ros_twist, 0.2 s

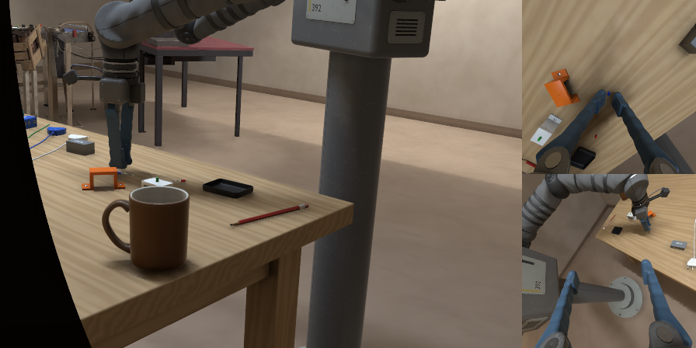R 398 -223 1139, 1 80 -60, 84 -33 -42, 124. L 627 44 830, 0 0 -100, -65 -76 0, 14. Camera 1085 1230 1169, -53 -80 -27, -84 54 5

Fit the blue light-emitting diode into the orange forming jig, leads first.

right_twist: {linear: {x: 0.000, y: 0.000, z: 0.000}, angular: {x: 0.00, y: 0.00, z: 0.00}}
right_gripper: {position: 0.124}
left_twist: {linear: {x: 0.000, y: 0.000, z: 0.000}, angular: {x: 0.00, y: 0.00, z: 0.00}}
left_gripper: {position: 0.014}
